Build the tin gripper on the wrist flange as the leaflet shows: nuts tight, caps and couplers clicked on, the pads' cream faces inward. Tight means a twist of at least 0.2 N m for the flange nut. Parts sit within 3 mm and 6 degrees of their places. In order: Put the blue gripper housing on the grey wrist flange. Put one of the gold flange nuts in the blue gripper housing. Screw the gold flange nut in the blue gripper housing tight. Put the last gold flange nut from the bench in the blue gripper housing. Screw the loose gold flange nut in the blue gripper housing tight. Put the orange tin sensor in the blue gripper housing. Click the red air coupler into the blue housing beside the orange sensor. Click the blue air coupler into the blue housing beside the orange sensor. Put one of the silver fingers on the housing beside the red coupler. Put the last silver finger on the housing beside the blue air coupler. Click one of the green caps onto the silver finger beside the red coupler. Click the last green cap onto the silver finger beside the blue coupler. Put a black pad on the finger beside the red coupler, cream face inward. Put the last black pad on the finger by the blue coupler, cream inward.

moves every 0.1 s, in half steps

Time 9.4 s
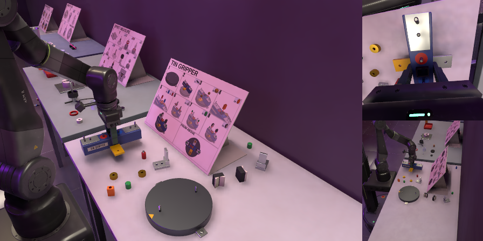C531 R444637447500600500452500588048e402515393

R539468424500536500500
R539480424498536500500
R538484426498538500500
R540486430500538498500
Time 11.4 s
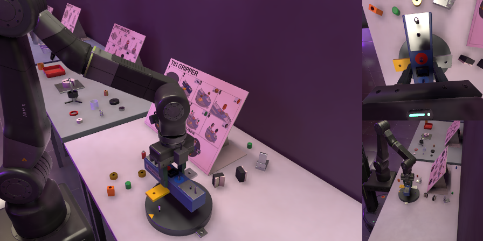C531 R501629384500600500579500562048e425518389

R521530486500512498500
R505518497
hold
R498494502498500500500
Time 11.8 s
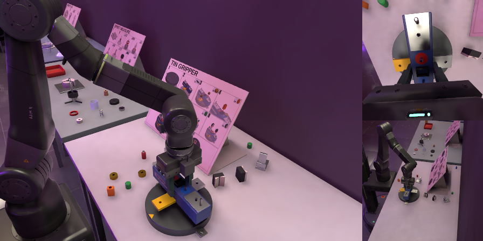C531 R504634382500600500582500558048e431520389

hold
hold
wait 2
R496492501
hold
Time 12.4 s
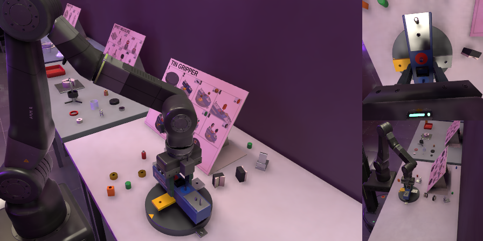C531 R504634382500600499582500557048e430520389

hold
hold
R496504501
R494514501
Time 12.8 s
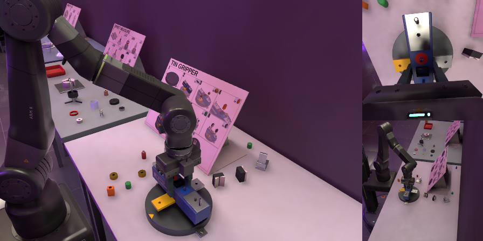C531 R504636382500600499582500557048e431520389

R496520501
R496518501
R498508502
R498498502
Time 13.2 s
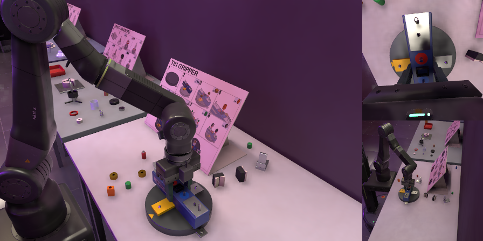C531 R504640382500600499582500557048e433521390

hold
R496494499
hold
R498494498
R498498500
R498500500
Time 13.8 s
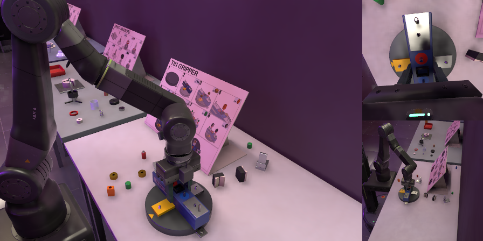C531 R504640382500600500582500557048e434521390

R498502502
R498502500
R496500499
hold
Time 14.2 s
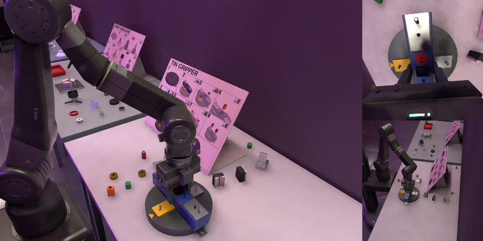C531 R504642382500600500582500557048e435521390

R496494501500500500500
hold
R498500500500500500515
R498498500500500500506
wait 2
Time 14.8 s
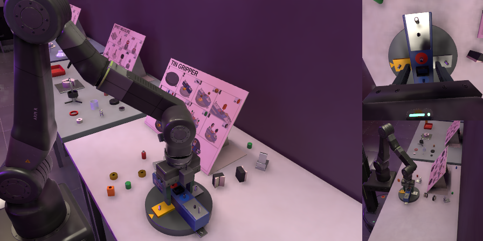C531 R504642382500600500582500558063e435521390

hold
hold
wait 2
R498478502
R498454502
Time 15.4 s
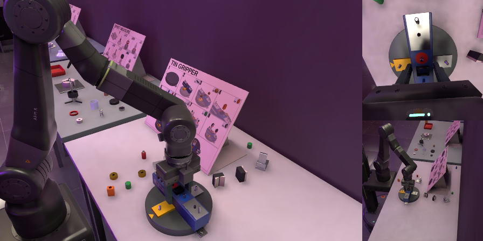C531 R504640382500600500582500557054e434521390

R498438500
R495436503500500498500
R481444525500496488500
R461456548500492476500
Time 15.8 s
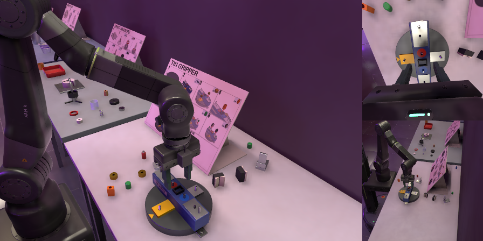C531 R502627384504600500581497558054e423518389

R443470567501488474500
R433486577502484480500
R430500582504482491500
R428510582504482499500
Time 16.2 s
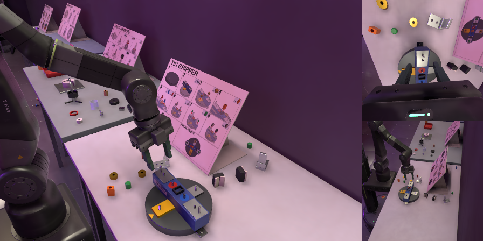C531 R489624400519598502573485567054e402515387

R431530577503484505500
R436552567500484510500
R452574550496486520500
R466582530493488525500
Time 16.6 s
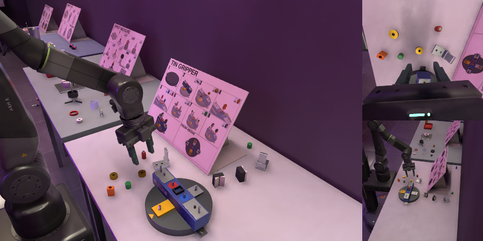C531 R475634414511599503565490575054e403515388

R483570513494492521500
R491550504495496513500
R496524499499498506500
R498506500
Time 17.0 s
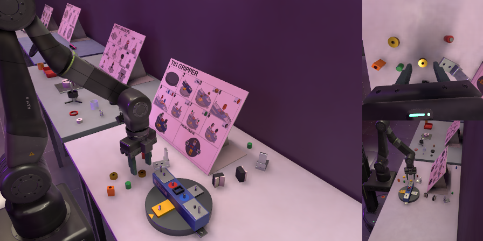C531 R473645416500600500563500578054e415517397

hold
R500500500
hold
hold
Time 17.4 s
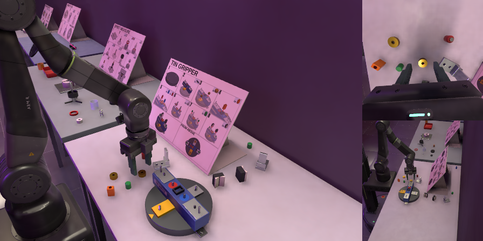C531 R473645416500600500563500578054e415517397

R500500500
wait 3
R500512500500500500484
R500526500
R500530500
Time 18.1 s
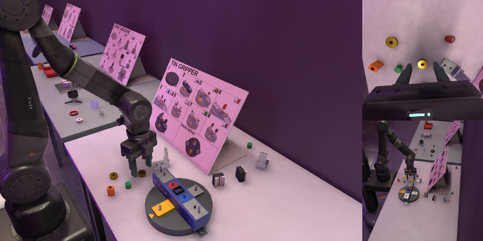C531 R473648416500600500563500578054e418518398

R498524500
R498512500
hold
hold
hold
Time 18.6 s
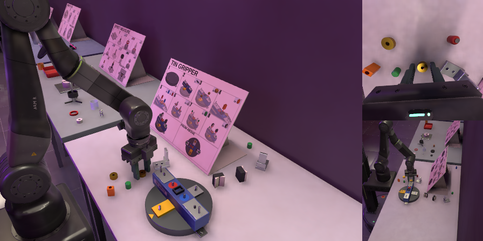C531 R473652416500600500563500578038e421518400

hold
R500500500500500500462
hold
hold
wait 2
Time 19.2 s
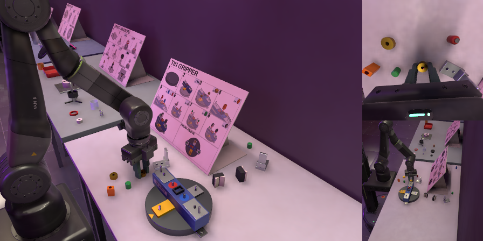C531 R473652416500600500563500578025e421518400

hold
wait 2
R498480498
R498460489
R496452465500498500500
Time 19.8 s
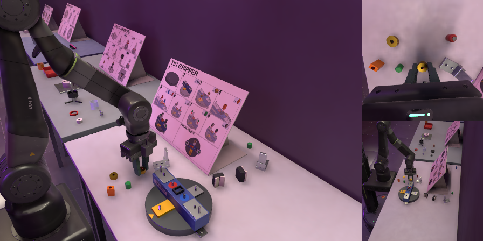C531 R473646414500600500563500578024e417517397

R494456436500496500500
R495466418
R499474408498498500500
R513476407498496500500
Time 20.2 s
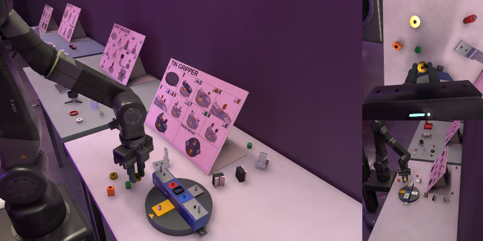C531 R473639396500600501561499579024e408515389

R529476410498496500500
R548478419498496502500
R562480428498496502500
R569488438498496500500
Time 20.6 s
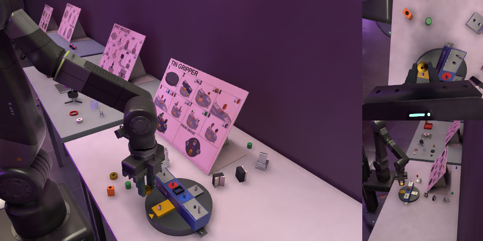C531 R484634379499600501558500581024e412516387

R563498449
R541514467498498500500
R521524484
R507518495
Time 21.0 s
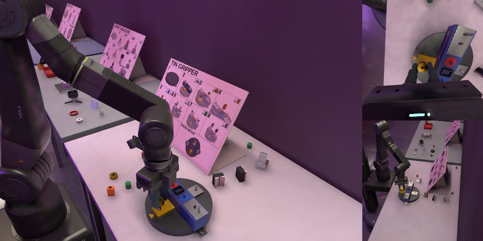C531 R491638373499600500557500582024e423518386

hold
hold
hold
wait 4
R498508502
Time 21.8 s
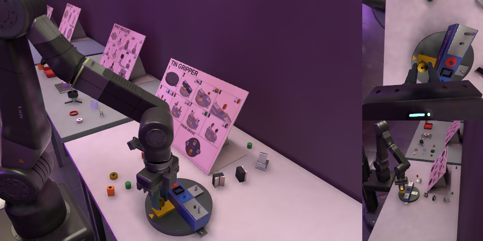C531 R492638373500600500557500582024e424518387

R497518504
R497522504
R498520502
R498512500
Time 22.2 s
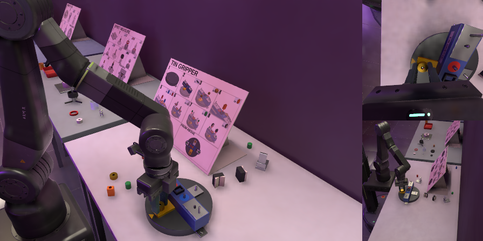C531 R491643373499600500557500582025e427519387

hold
hold
R498500500500546500500
R498500500500592500500
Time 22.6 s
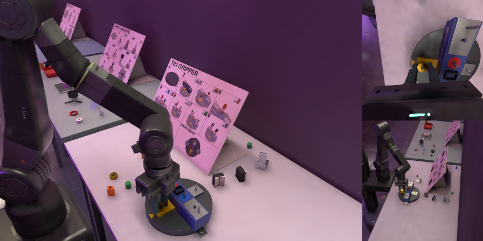C531 R491643373499600500575500566024e427519387

R500500500500608500500
R500500500500610500500
R500500502498610500500
R500500502498610500500
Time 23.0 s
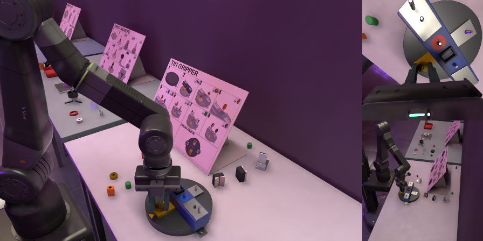C531 R491643373500600500599500490024e427519387

R500500500500610500500
R500500500500610500500
R500500500500610500500
R500500500500610500500
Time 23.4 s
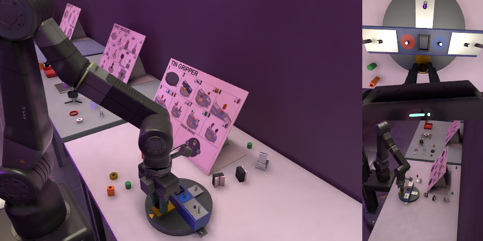C531 R491643373500600500559500419024e427519387

R500500500500610500500
R500500500500610500500
R500500500498610500500
R500500500498610500500
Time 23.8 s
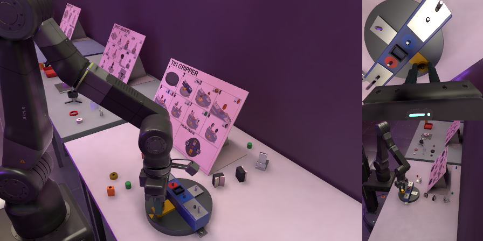C531 R491643373500600500480500402024e427519387

R500500500500610500500
R500500500500612500500
R500500500498610500500
R500500500498610500500
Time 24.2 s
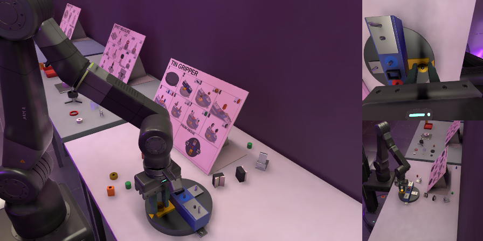C531 R491643373500600500414500449024e427519387

R500500500500610500500
R500500500500610500500
R500500500498610500500
R500500500498610500500
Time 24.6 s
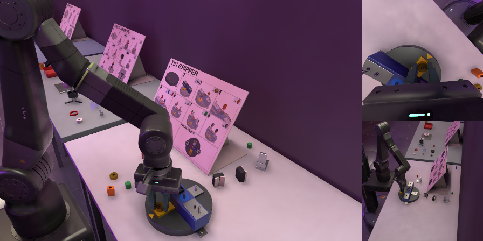C531 R491643373500600500404500529024e427519387

R500500500500610500500
R500500500500610500500
R498500500500610500500
R498500500500602500500
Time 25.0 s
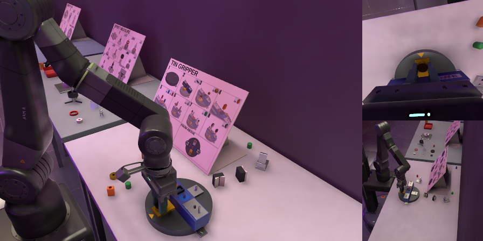C531 R491643373500600500457500590024e427519387

R498500500500564500500
R498500500500524500500
hold
hold
R498500500500498500515
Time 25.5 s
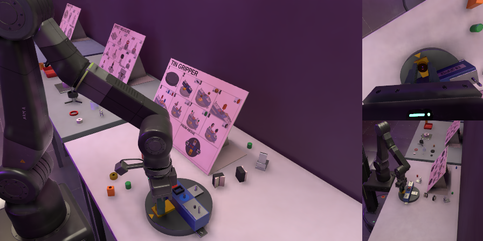C531 R491643373500600500475500597024e427519387

R498500500500500500509
hold
hold
R500500502
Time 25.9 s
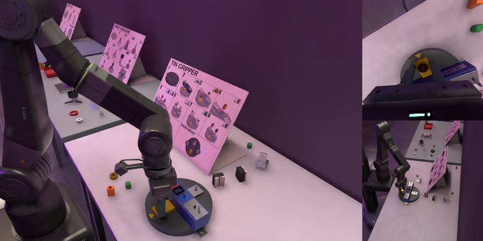C531 R491643373500600500475500597036e427519387

hold
hold
hold
R498500500500492500500
R498500500500454500500
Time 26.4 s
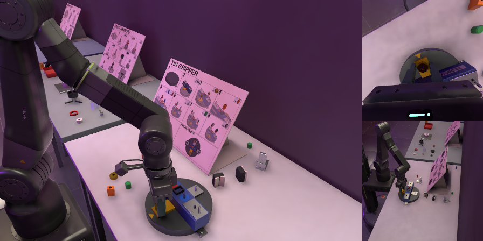C531 R491643373500600500468500595033e427519387

R498498500500414500500
R500498502500396500500
R500498502500394500500
R500500500500394500500
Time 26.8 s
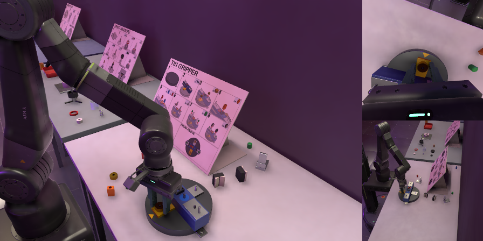C531 R491643373499600500411499546033e427519387

R498500500500394500500
R498500500500394500500
R498498502500394500500
R498498502500392500500
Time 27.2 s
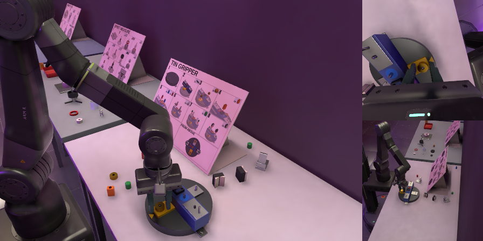C531 R491643373500600500405499468033e427519387

R500500500500392500500
R500500500502394500500
R498500500502394500500
R498498502500394500500
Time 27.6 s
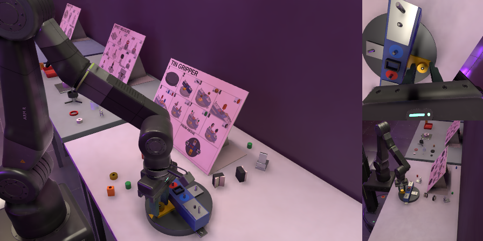C531 R491643373500600500458500409033e427519387

R498498502500394500500
R500500502500392500500
R500500500500392500500
R498498500500394500500
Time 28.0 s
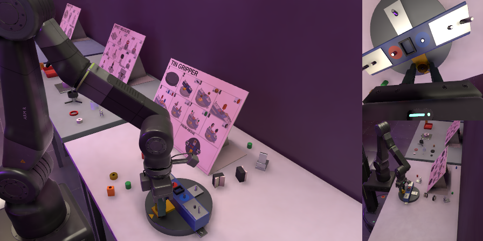C531 R491643373499600500537500407033e428519387

R498498500500394500500
R498500500500394500500
R500500502500394500500
R500500502500392500500
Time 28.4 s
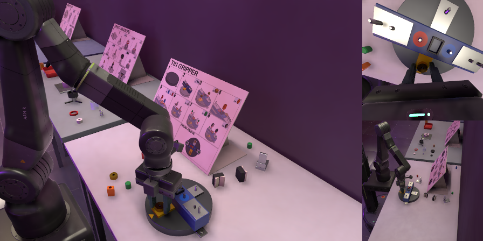C531 R491643373499600500593501462033e428519387

R498498500500392500500
R498498500502394500500
R498500500502394500500
R500500502500394498500
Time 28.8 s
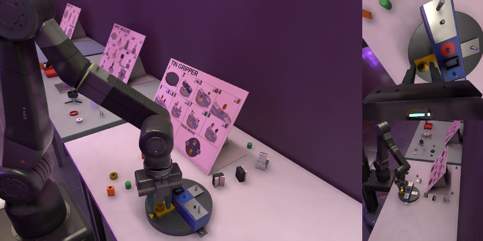C531 R491643373499600500591501541033e428519387

R500500502500394498500
R498498500500392500500
R498498500500400500500
R498498502500438500500
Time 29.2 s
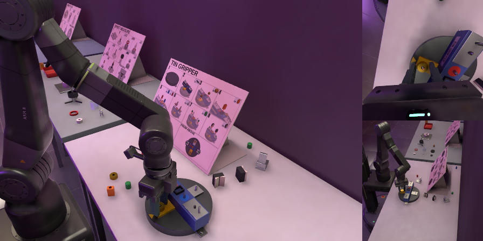C531 R491643373500600500539500592033e427519387

R498500502
hold
hold
R500498500500500500467
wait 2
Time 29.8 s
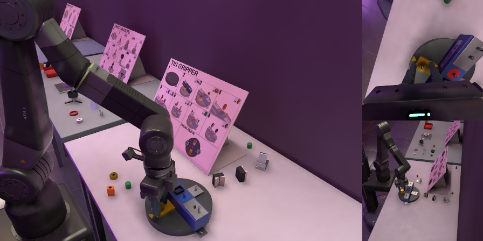C531 R491643373499600500536500593033e427519387

hold
hold
hold
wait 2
R498500502500508500500
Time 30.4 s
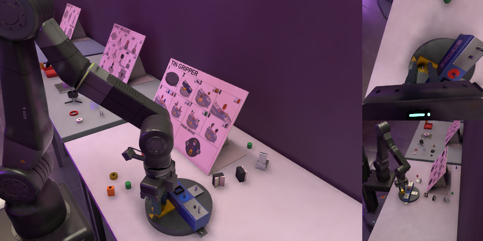C531 R491643373499600500536500593024e427519387

R498500502500544500500
R498500502500584500500
R498500502500604500500
R498500502500608500500
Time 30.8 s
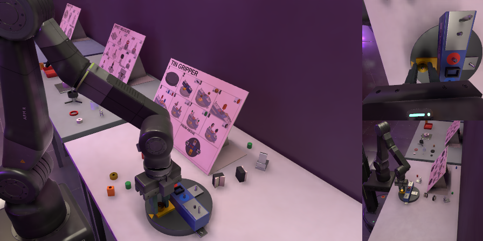C531 R491643373499600500584500554024e427519387

R498500502498606500500
R498500502498606500500
R500500502500608500500
R500500502500608500500
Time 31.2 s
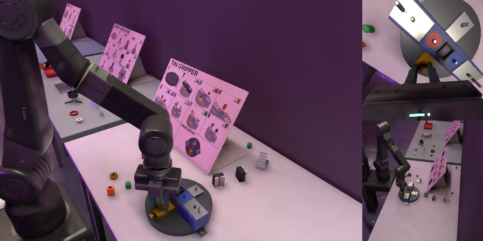C531 R491643373499600500597501476024e427519387

R500500502500606500500
R500500502500606500500
R500500502500606500500
R500500502500606500500
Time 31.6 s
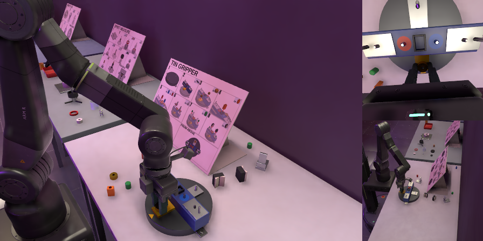C531 R491643373500600500551500414024e427519387

R500500500500608500500
R500500500498608500500
R500500500498606500500
R500500500500606500500
